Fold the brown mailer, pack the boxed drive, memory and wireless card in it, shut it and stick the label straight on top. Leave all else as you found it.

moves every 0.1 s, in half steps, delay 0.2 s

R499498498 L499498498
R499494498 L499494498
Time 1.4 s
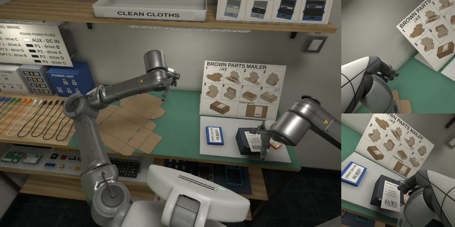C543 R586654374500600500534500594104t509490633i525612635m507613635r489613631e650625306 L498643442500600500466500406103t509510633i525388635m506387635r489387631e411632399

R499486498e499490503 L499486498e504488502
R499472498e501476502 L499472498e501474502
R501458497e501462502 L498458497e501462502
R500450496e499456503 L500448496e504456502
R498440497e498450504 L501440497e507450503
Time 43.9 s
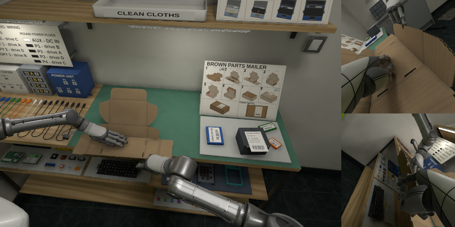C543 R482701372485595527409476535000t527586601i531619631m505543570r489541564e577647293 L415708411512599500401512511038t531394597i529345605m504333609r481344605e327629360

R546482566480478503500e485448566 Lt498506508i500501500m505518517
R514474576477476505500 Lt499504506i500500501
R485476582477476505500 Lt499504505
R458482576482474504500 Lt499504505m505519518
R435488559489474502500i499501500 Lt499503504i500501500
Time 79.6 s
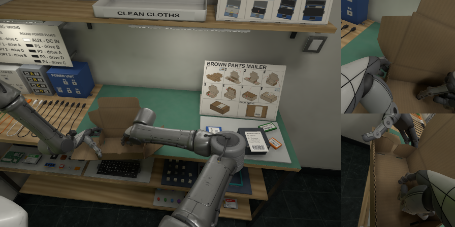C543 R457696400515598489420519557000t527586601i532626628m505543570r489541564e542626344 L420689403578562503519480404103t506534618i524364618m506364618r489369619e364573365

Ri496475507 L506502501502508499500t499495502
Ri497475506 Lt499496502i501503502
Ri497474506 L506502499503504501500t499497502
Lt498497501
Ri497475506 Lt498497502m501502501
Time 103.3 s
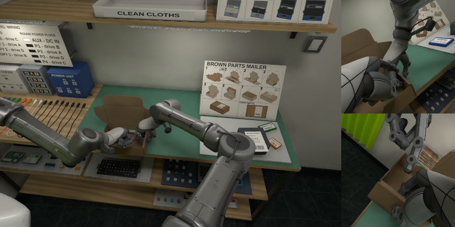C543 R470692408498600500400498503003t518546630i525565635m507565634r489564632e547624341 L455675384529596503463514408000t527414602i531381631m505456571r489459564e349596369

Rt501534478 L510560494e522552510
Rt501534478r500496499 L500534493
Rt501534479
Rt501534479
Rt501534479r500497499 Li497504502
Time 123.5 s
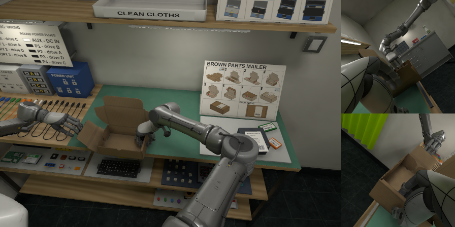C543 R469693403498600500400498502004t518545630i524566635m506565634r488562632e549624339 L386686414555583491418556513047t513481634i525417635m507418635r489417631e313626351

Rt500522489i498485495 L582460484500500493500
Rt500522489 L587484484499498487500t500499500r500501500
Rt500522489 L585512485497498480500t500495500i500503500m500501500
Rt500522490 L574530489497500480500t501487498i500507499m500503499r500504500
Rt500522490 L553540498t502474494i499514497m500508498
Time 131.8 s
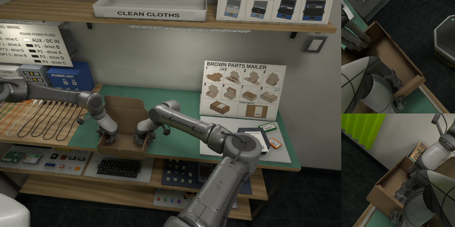C543 R469685403498600501400498508022t516534632i524572635m506571635r489570632e551619338 L418693411460591510411459522007t517462633i524439633m506438633r489440631e361588370

R525454480500532504500t498489501i500509500m500510501r500511500 L470500497500498504500t501484495e477514500
R531466478502534503500t498489501i500510500m500511501r500511500 L444502497500496504500t501485495m500502499e458514498
R530474477501536502500t498489500i500511500m500511500r500511500 L432502497501496502500t501486495e453506492
R529474475501536502500t498489500i500511500m500511500r500511500 L438502499501496502500t501486495
R531476474501536502500t498489500i500511500m500511500r500511500 L461502498t501486495
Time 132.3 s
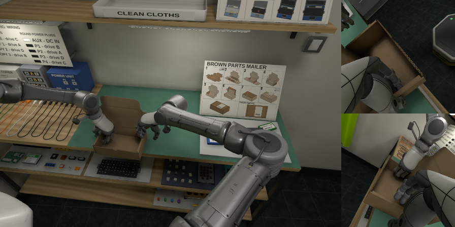C543 R475673399495600503407495536049t513519634i524584635m506584636r489585631e562608328 L410692411460591509411459520007t517461633i524438633m506437634r489439631e353589369

R534478474502536503500t498489500i500511500m500511500r500511500 Lt501486495
R535478476500538504500t498489500i500511500m500511500r500511500 Lt501486495
R535476476499538503500t498489500i500511500m500511500r500510500 L497502499t501486495
R532474475501536502500t498491500i500508500m500509500r500508500 Lt501486495
R528478478501532502500 Lt501486495
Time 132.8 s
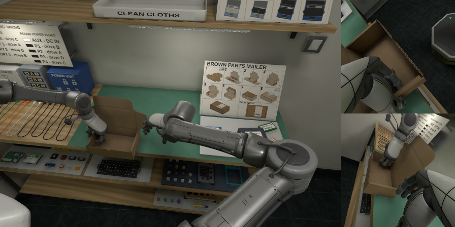C543 R483667393494600505422492562081t511503634i524600636m507600636r489601632e570605318 L405692411459591509411459519007t517461633i524438633m506437634r489439631e350588368

R515488486501518502500 Lt501486495
R504496495 Lt501486495
R497500499500500500500 Lt501486495
Lt501486495
Lt501486495
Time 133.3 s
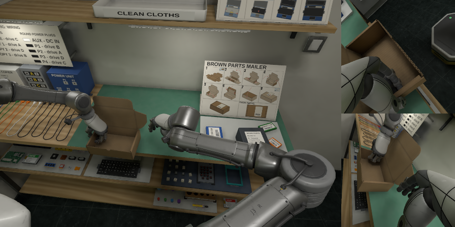C543 R488664390494600507435491575095t510496634i525606636m507607636r489607632e574604310 L405693411459591509411459519007t517461633i524438633m506437634r489439631e350588368

R499498498 Lt501486495
Lt501486495
R501498497 Lt501486496
Lt501486496
Lt501486495
Lt501486495
Lt501486495
Lt501486495
Lt501486495 B502496500
Lt501487495 B506487500
Lt501486495 B512474500
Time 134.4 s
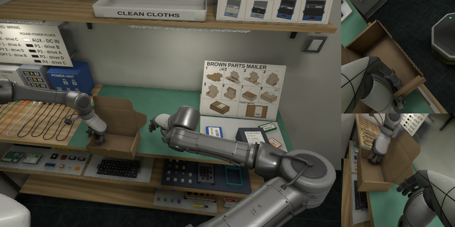C543 R488663390494600507435491575095t510496634i525606636m507607636r489607632e575604310 L405693411460591509411459519007t517461633i524438633m506437634r489439631e351588368

Lt501486495 B518462499
Lt501486495 B522452499
Lt501486495 B525445499
Lt501486495 B527441499
Lt501485495 B528441498
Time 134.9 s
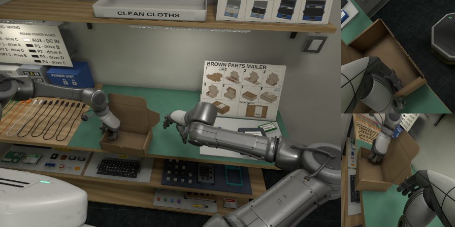C543 R507664396494600507435491575095t510496634i525606636m507607636r489607632e590604315 L423693417459591509411459519007t517462633i524439633m506438633r489439631e366589373

Lt501485496 B527444498
Lt501485496 B524449499
Lt501485495 B520456499
Lt501485495 B515466499
Lt501485495 B510479499
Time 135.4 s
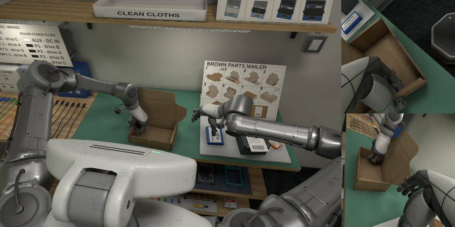C543 R540664406494600507435491576095t510496634i525606636m507607636r489607632e625604326 L457693428459591509411458519008t517462633i524439633m506437633r489438631e401588385

Lt501485495 B504491500
Lt501485495m500503499
Lt501485495
Lt501486495
Lt501486495
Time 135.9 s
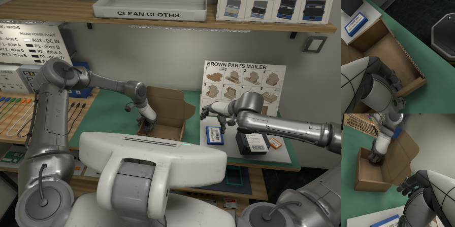C543 R545663407494600507435491575095t510496634i525606636m507607636r489607632e631604327 L462693429460591509411459519007t517462633i524439633m506437634r489438631e407588387

Lt501486495
Lt501486495
Lt501485495
Lt501486495
Lt501486495
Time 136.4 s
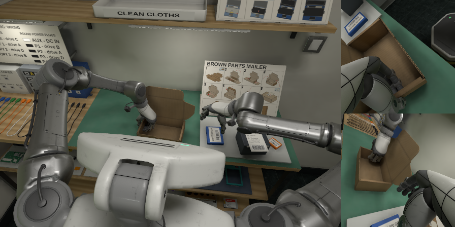C543 R545664408494600507435491576095t510496634i525606636m507607636r489607632e631604327 L462693429459591509411458519007t517462633i524439633m506437633r489438631e407589387

L499498498500500500500t501486495
Lt501486495
Lt501486495
Lt501486495
Lt501486495
R503504501499494498500t499496500i500504500m500504500r500504500 Lt501492498i500503499m500502499r500501500
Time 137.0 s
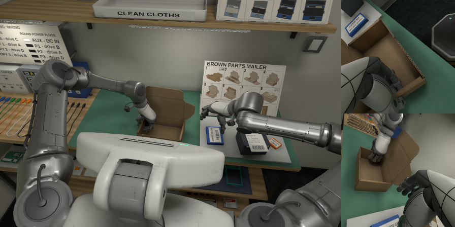C543 R545664408494600507435491576095t510496634i525606636m507607636r489607632e631604327 L462693429460591509411459520007t517462633i524439633m506437634r489438631e407589387

R507514507499480498500r500505500 Lt500499500i500501500m500501500r500501500
R511522514498468497500 Lt500501500i500499500m500499500r500499500
R512526516498464497500
R514524515500464496500 Lt500500499i500499500m500498500r500498500
R514524515500464496500 Lt500500499i500498500m500498500r500498500
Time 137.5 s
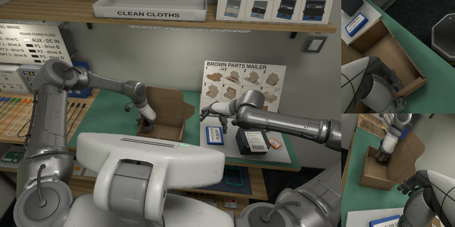C543 R548668410495600504422493562102t509492633i525610636m507610636r489611632e630603330 L462693430460591509411459519010t516464633i524438633m506437634r489438631e407589387

R514524515498462497500 L499490498499500494500t499503500i500495500m500496500r500496500
R512524516497462495500 L494472499496498479500t499504500i500495500
R512524516499464494500 L491456501493496466500i500497500
R510524515500464496500 L487450501493496462500t499503501i500498501m500496501r500495500
R511524514498462497500e470526542 L487452501493498462500t499503501i500497501m500496501r500493500
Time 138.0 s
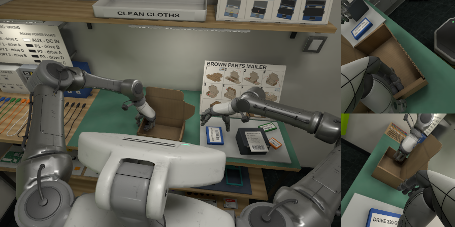C543 R552675415497600502406497533103t509492633i525610636m507610636r489611632e626607337 L462688430471596506406471519019t516468633i524432633m506432634r489433631e399590384

R514526515497464495500 L487456499493498462500i501496501m500496501
R513520513500470496500 L485464495491492466500i501497501m500498501
R506510506501484497500 L481472488490480473500
L479482482489470483500i500499501
R500496496499500498500 L477488479490466487500t500501500
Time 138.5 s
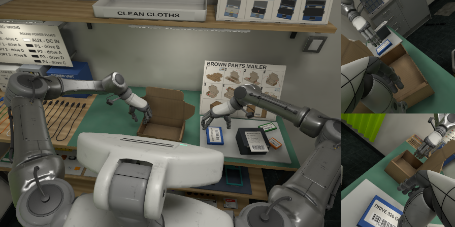C543 R555681418499600500400499506103t509492633i525610636m507610636r489611632e620612344 L460678429501600499401501513026t515471634i525428635m507428635r489426632e381596377

L476492477490466487500
L474494476490466487500
R500500500 L474496476488464489500
L475494475488464489500
L474494474488466489500
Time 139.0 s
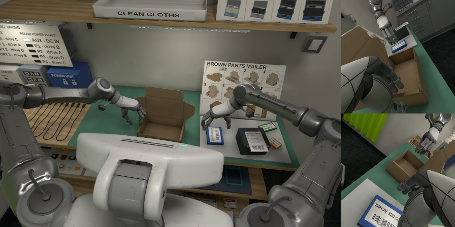C543 R554680418500600500400500506103t509492633i525610636m507610636r489611632e620612344 L454676424513599491402511482027t515471634i525428636m507428635r489426632e369596368

L474496474491466489500
L475496475491464489500
L475496475488466489500
L474496474488466489500
L474496474491466489500
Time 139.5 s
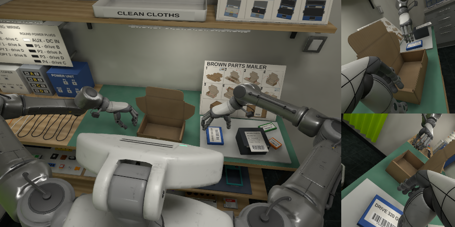C543 R554680418500600500400500506103t509492633i525610636m507610636r489611632e620612344 L448675418526596487415517451027t515471634i525428636m507428635r489426632e358596357

L474494474491464489500
L474494474488464489500
L474496474488466489500
L476496473489466490500
L482496478492472491500
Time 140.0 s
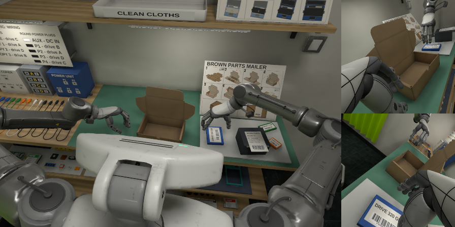C543 R554680418500600500400500506103t509492633i525610636m507610636r489611632e620612344 L442674411539591488436518425027t515471634i525428636m507428635r489426632e349596345

L490496487497484495500
hold
hold
hold
hold
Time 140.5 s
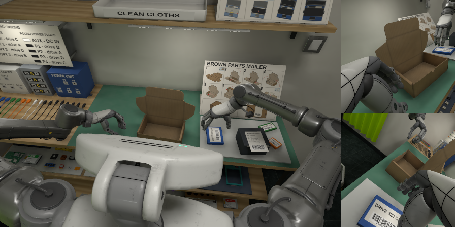C543 R554680418500600500400500506103t509492633i525610636m507610636r489611632e620612344 L439674409544589491447517417027t515471634i525428636m507428635r489426632e346596339

L502498496
R502498496
R502498496 L502498496
R502498496
hold
hold
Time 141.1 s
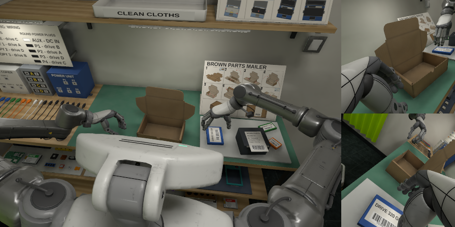C543 R555680418500600500400500506103t509492633i525610636m507610636r489611632e620612344 L440674409544589491447517417027t515471634i525428636m507428635r489426632e346596339

R499536498t500502500i500501500m500499500
R498572501t501506500i500497500m500496500r500496500
R498578501i500497500
R499556498t501505500m500495500r500496500
R500528496i501503498m500495500r500496500
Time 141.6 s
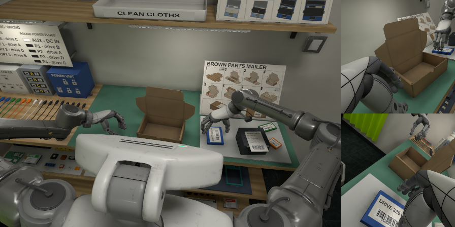C543 R554691418500600499400500506093t510497634i524605637m507607636r489608632e619619345 L440674409544589491447517417027t515471634i525428636m507428635r489426632e346596339

R500508496r500496500
Rt500501500i501508498m500501500
Rt500507501i500505499m500499500 L501498497
Rt500500501i500507498
Rt500499500i500500499m500499500
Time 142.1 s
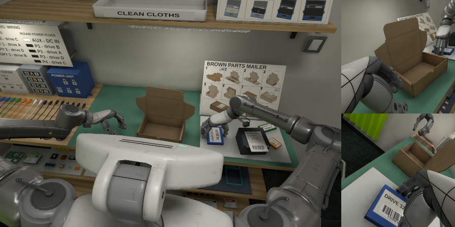C543 R554695418500600500400500506089t510501634i525608636m506604636r489604632e619621345 L440674409544589491447517417027t515471634i525428636m507428635r489426632e346596339

hold
R500498500t500497500i500496500
Rt500498500i500496500e494498506
Rt500503500i500499500m500499500
Rt500512501i500496501m500497500
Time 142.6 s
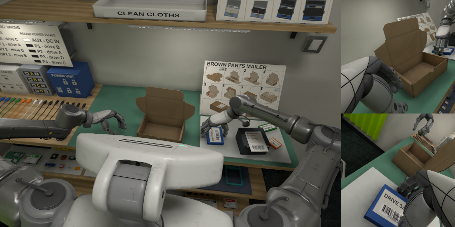C543 R554695418500600500400500506090t510498634i525606636m506603636r489604632e618621346 L440674409544589491447517417027t515471634i525428636m507428635r489426632e346596339

Rt501519501i500493502m500495500
Rt500497500i500497500m500498500r500498500
Ri500497499r500494500
Rt499498499i500504499r500495500
Rt500510500i500500501m500497500
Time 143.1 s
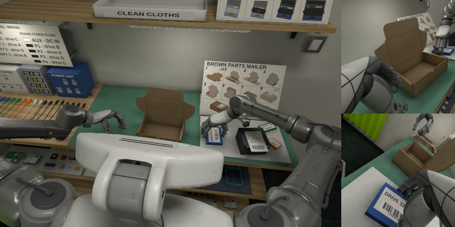C543 R554695418500600500400500506082t511503635i525601636m506601636r489602632e618620346 L440674409544589491447517417027t515471634i525428636m507428635r489426632e346596339

Rt501518500i499496502m500495500
Rt500516500i499492501m500495500r500498500
Rt500514499m500494499r500497500
Rt500513500i500495500m500493500
Rt500514499i500495500
R501498497t500514499i500494500m500492500
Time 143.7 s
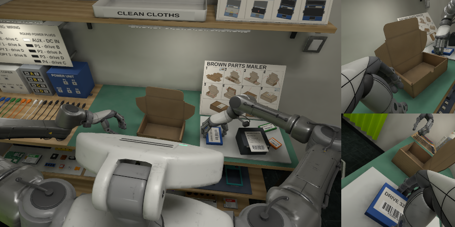C543 R554695418500600500400500506076t511508634i524600637m506599636r489599631e618620346 L440674409544589491447517417027t515471634i525428636m507428635r489426632e346596339

Rt500515499r500497500
Rt500515499
Rt500515499
R501476497t499515499r500497500
R501434497t499515499
R497406492500502500500t499515499e508450495
R492408479500508500500t499515499m500493499
R468432471500510500500t499515499r500497500
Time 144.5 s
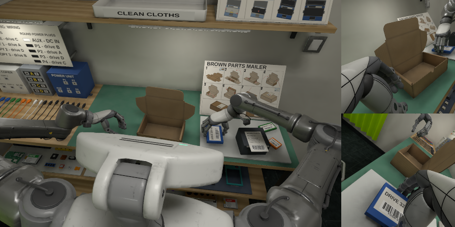C543 R554687419500600500400500507076t511507634i525599636m506599636r489599631e620615345 L440674409544589491447517417027t515471634i525428636m507428635r489426632e346596339

R435462472500510500500t499515499i500495500
R410484476500508500500t499515500
R398492484501508502500t499516500r500497500e467490537
R396496492499506503500t499516500e458494545
R398496502501506502500t499516499m500494500e449496551
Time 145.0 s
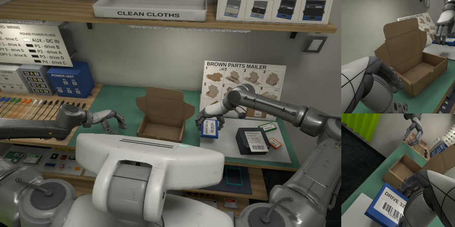C543 R540675413501600500401501515076t511507634i525599636m507598635r489599631e618608346 L440674409544589491447517417027t515471634i525428636m507428635r489426632e346596339

R400496513501506502500t499516499
R401498522501506502500t499516499
R400498529501506502500t499515499
R400502529t499515500
R399502527503504501500t499515500e417506552
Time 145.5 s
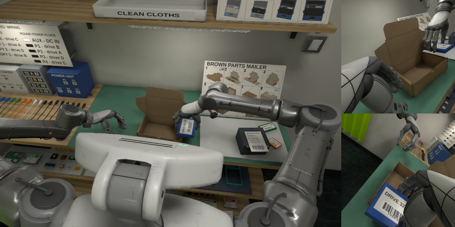C543 R513675416500600499402500520076t511507634i525599636m507599635r489599631e603608360 L440674409544589491447517417027t515471634i525428636m507428635r489426632e346596339

R403504525t499515500e415508548
R419516522t499515499e424516538
R447542514t499515499e445532525
R476566508t499515499e466544514
R494576501501500502500t498515499i500495501
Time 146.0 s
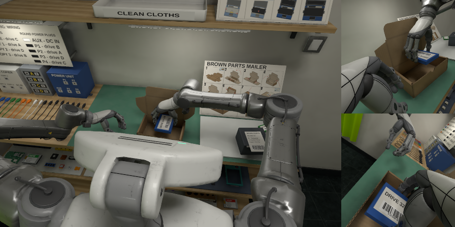C543 R489678423500600499403501522076t511507634i525599636m507599635r489599631e584611371 L439674409544589491447517417027t515471634i525428636m507428635r489426632e346596339

R503576498t498515499
R503560498t498515499
R501536497t498515499
R501516497t498515499
R503502498t498515499
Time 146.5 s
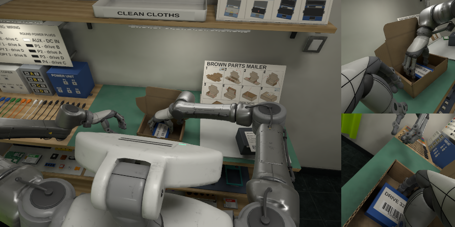C543 R487696424500600499402500522076t511507634i525599636m507599635r489599631e581622371 L440674409544589491447517417027t515471634i525428636m507428635r489426632e346596339

Rt498515499
Rt498515499
Rt498515499
Rt498515499
Rt498515499
R502496496t498515499
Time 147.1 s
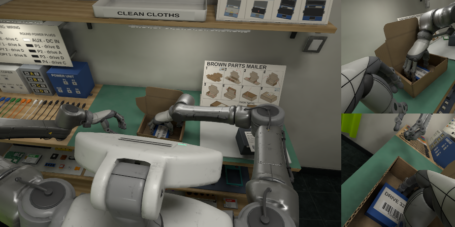C543 R487697424500600500402500522076t511507634i525599636m507599635r489599631e581622371 L440674409544589491447517417027t515471634i525428636m507428635r489426632e346596339

Rt498515499
Rt498515499
Rt498515499
Rt498511500i500496500m500495500
Rt499504500i500499500m500498500r500499500
Rt500499500i500501500m500501500r500501500
R502498496
Ri500501500m500501500r500501500
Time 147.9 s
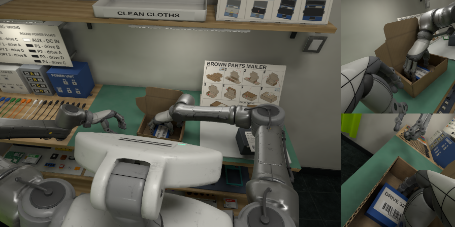C543 R488697424500600500402500522078t511506634i525600636m507599635r489599631e581622371 L440674409544589491447517417027t515471634i525428636m507428635r489426632e346596339

Rt500499500i500501500m500501500r500501500
Rt500497500i500503500m500503500r500503500
Rt499496500i500504500m500504500r500504500
Rt499496500m500502500r500503500
Rt499496500i500502500
hold
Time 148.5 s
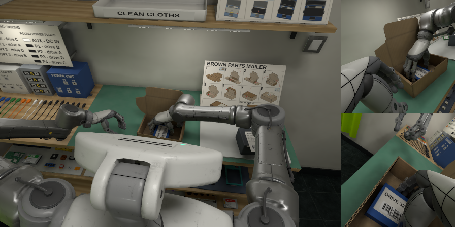C543 R488697424500600500402500522087t510501634i525605636m507604635r489604631e582622371 L440674409544589491447517417027t515471634i525428636m507428635r489426632e346596339

Ri500500499
Ri500499499
Ri500499499
Ri500499500
R502492499i500499500
R502462499
R502430499e502456503
